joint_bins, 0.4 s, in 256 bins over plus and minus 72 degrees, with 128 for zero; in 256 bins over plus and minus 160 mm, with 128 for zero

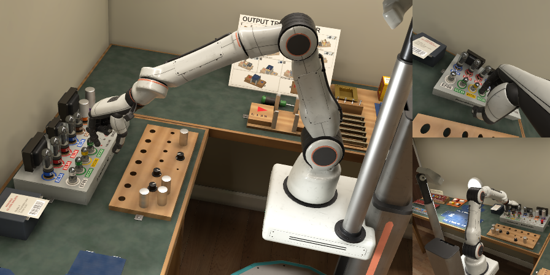R joints -7 16 106 -36 26 35, 705 59 133, 4 0 -100, 98 -19 4, 24, tips 22 35 177, 22 99 178, 9 61 105, -14 58 92, -31 56 83. Torso joints 515. Base. Camera 232 1339 1152, 10 -81 -58, -98 -19 9

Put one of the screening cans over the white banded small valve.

114 114 149 103 131 165 45 128 128 128 128 128 128 128 128 128 128 127 129 129 127 129 128 128 128 128
